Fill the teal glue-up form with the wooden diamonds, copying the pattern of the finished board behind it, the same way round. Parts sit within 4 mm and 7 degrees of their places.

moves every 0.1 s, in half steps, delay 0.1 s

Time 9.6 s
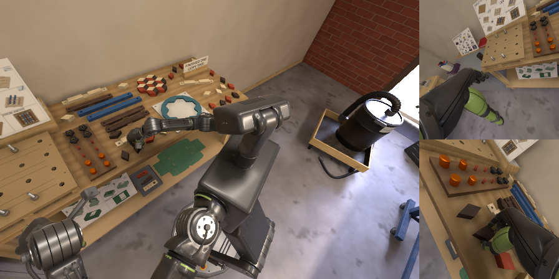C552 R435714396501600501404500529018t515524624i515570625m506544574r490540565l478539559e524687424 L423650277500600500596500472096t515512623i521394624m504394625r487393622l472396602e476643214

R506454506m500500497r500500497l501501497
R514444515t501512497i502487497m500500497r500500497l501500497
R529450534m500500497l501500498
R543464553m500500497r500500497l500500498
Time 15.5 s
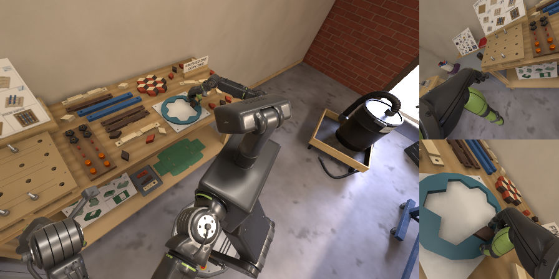C552 R504711488499600500405499531032t515514625i515577625m506543573r490540563l479539559e596662450 L423650278500600500596500472096t515512623i521394624m504394625r487393622l472396602e476643214

Rr500500502
R502494499r500500502l500500501
R500480500t500501500
R503468503499504502500
R508464507499514502500t500502499
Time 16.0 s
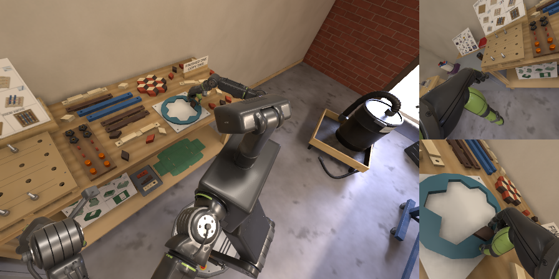C552 R504709488499600500405499532031t515514625i515577625m506543574r490540565l479539560e596660450 L423650278500600500596500472096t515512623i521394624m504394625r487393622l472396602e476643214

R520474517500524500500
R537486530502532501500t500501500
R551494545502536501500
R564496557500538500500
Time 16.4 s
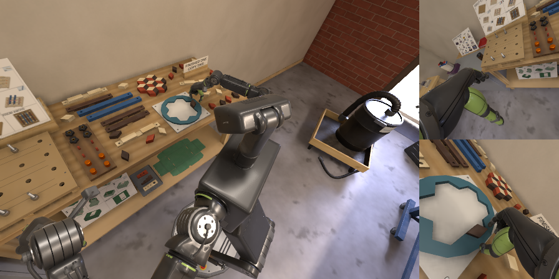C552 R510704493499600501413499549030t515516624i515577625m506543574r490540566l479539560e601653449 L423650278500600500596500472096t515512623i521394624m504394625r487393622l472396602e476643214

R573498564500538500500
R574498566500538500500
R573496564500538500500
R573496564500538500500
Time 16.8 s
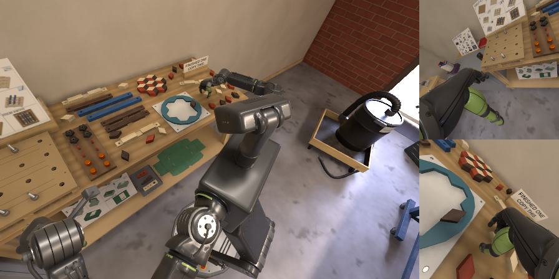C552 R525704507499600500430499572029t515516625i515577625m506543574r490540566l479539560e606643448 L423650278500600500596500472096t515512623i521394624m504394625r487393622l472396602e476643214

R573496564500538500500
R573498564501538498500
R573498564502538499500
R573498564502538501500
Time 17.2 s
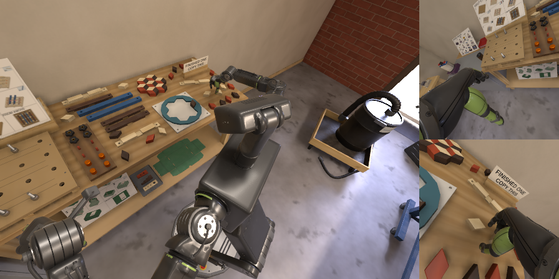C552 R540704521499600500454500589029t515516625i515577625m506543574r490540566l479539560e606640448 L423650278500600500596500472096t515512623i521394624m504394625r487393622l472396602e476643214

R575498564500538500500
R573496564501538498500
R573498564501538498500
R573498564501538498500
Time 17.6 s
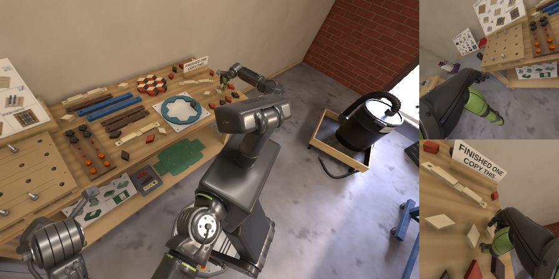C552 R556704536500600500481500598029t515516625i515577625m506543574r490540566l479539560e604648449 L423650278500600500596500472096t515512623i521394624m504394625r487393622l472396602e476643214

R566500558501538498500
R558506551502538499500
R545510539502536499500
R529512528501530498500
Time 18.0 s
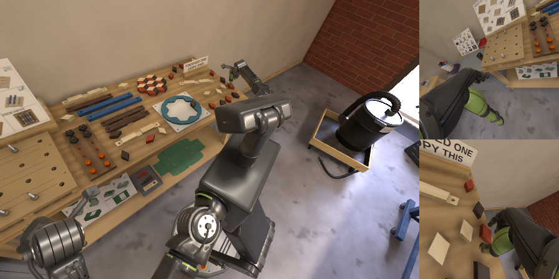C552 R570705548499600500509500600029t515516625i515577625m506543574r490540566l479539560e593657452 L423650278500600500596500472096t515512623i521394624m504394625r487393622l472396602e476643214

R516508515501520498500
R505502506
R502498501
hold
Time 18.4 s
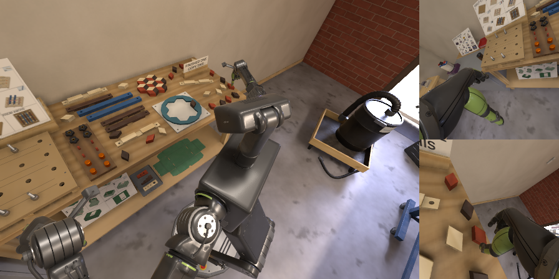C552 R573707551500600500521500598029t515516625i515577625m506543574r490540566l479539560e588658453 L423650278500600500596500472096t515512623i521394624m504394625r487393622l472396602e476643214

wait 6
R499496498
hold
hold
R501496498
hold
hold
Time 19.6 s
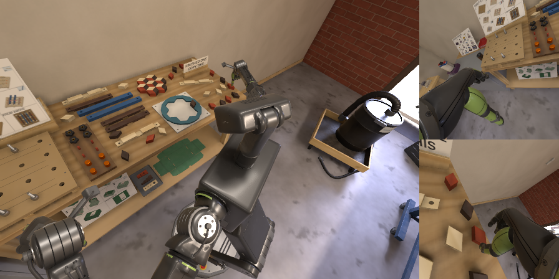C552 R573707551500600500521500598029t515516625i515577625m506543574r490540566l479539560e588658453 L423650278500600500596500472096t515512623i521394624m504394625r487393622l472396602e476643214

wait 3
R494510498
R490522497499498502500t500501500
R493528496t500505499i500495499l500500499
R497526497t500505500i500495500l501500500
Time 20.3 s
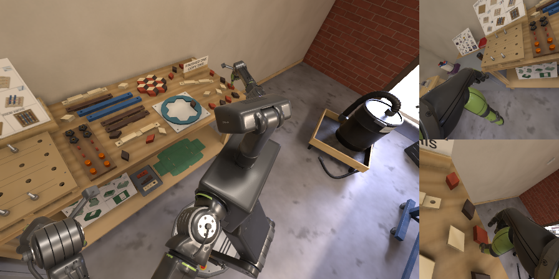C552 R572711551500600500520500598029t515516625i515577625m506543574r490540566l479539560e587660453 L423650278500600500596500472096t515512623i521394624m504394625r487393622l472396602e476643214

R498518499t500501500i500498500
R501508498t500505500i500496500l500500499
R501500498t500504500i500496500l499500500
Rt500504500l500500501
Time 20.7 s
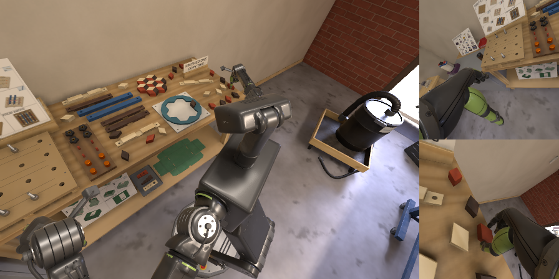C552 R572714551499600500520500598021t515522624i515572625m506543574r490540566l479539559e587661453 L423650278500600500596500472096t515512623i521394624m504394625r487393622l472396602e476643214

Rt500504500i500496500l500500501
Rt500503500i500498500
R499494498t500507498i501493498m500500498r500500498l500500498
R501484498t501512497i502488497m500500497r500500497l501500497
R501470498m500500497
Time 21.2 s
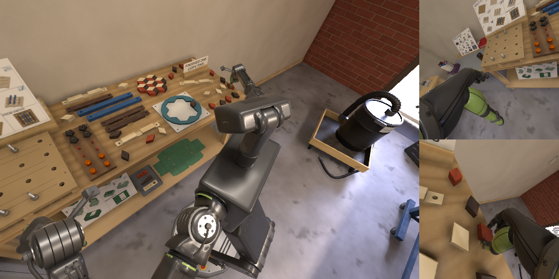C552 R572713551499600500520500598017t515525624i516569625m506543572r490540564l479539558e587660453 L423650278500600500596500472096t515512623i521394624m504394625r487393622l472396602e476643214

R496452493500498500500t501512497i501488497m500500497r500500497l501501497
R488442484500496500500m500500497r500500497
R474450469500492500500m500500497l500500498e546472493
R460464452500490500500m500500497r500500497l500500498
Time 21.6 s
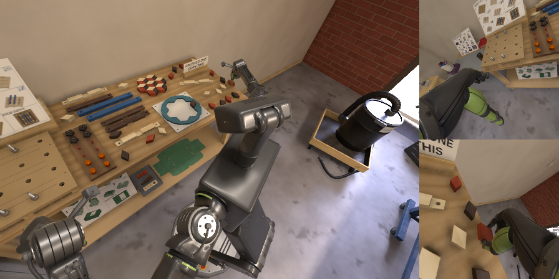C552 R570704549499600500518500598016t515525624i515569625m506543568r491540561l479540555e591658452 L423650278500600500596500472096t515512623i521394624m504394625r487393622l472396602e476643214

R446482436500490500500
R435492424500490500500m500500497r500501497l500501498
R429498418500490500500
R429498416498490501500
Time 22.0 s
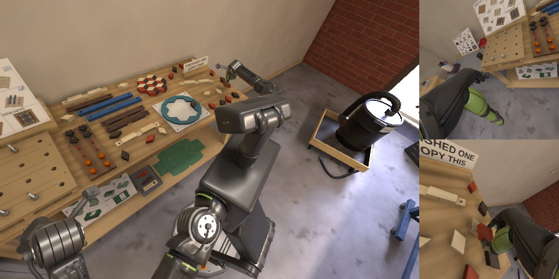C552 R556701533500600501509499600016t515525624i515569625m506543565r491541557l479540553e604646449 L423650278500600500596500472096t515512623i521394624m504394625r487393622l472396602e476643214

R431500416498490501500m500501498r499501499l500501498
R433500419498490501500
R431498418499490502500
R431498418500490500500m500501500r500502499
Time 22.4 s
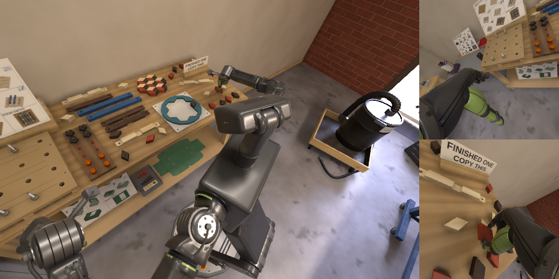C552 R542701515500600500502500600017t515525624i515569625m506544563r490541557l478541551e606641448 L423650278500600500596500472096t515512623i521394624m504394625r487393622l472396602e476643214

R433500419498490499500
R432500421498490501500
R432498421499490502500
R432498421500490500500
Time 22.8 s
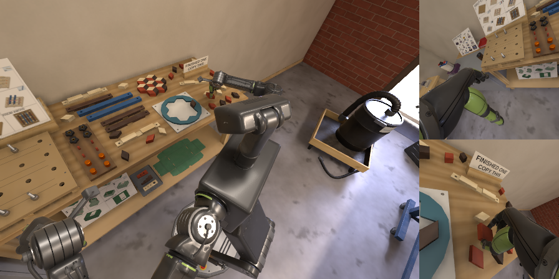C552 R527701497500600500495500600017t515525624i515569625m506545563r490543556l478541551e603649449 L423650278500600500596500472096t515512623i521394624m504394625r487393622l472396602e476643214

R432500421500490500500
R431500418498490499500
R433500419498490499500e444556506
R434498421500490500500e438548504
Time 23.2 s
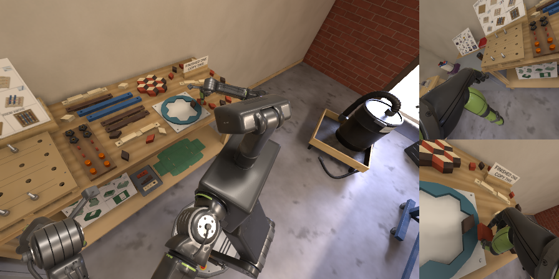C552 R513701480500600500487500599017t515525624i515569625m506545563r490543556l478541551e593663450 L423650278500600500596500472096t515512623i521394624m504394625r487393622l472396602e476643214

R442498430500490500500
R451500441500490500500
R465500458498490499500
R478500470498492501500
